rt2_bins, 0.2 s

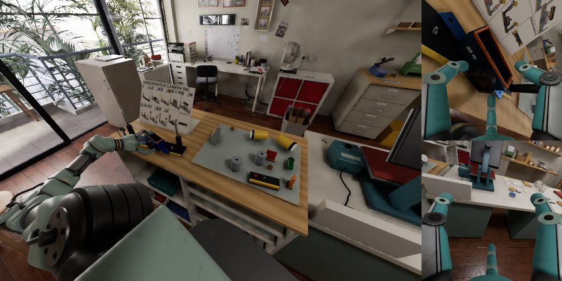R 271 -543 204, 95 10 -29, 2 -97 -25, 142, tips 0 -82 147, 71 41 147, -71 41 147. L 293 708 66, 86 4 -51, 51 2 86, 91, tips 0 54 147, 47 -28 147, -46 -27 147. Base. Head 42 41. Camera 84 56 596, 56 50 -66, 67 -75 0

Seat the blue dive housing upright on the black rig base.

0 128 128 128 128 128 128 0 128 128 128 128 128 128 128 128 128 132 128 131 128 151 126 90 128 128 128 128 128 128 128 128 128 128 128 128 128 128
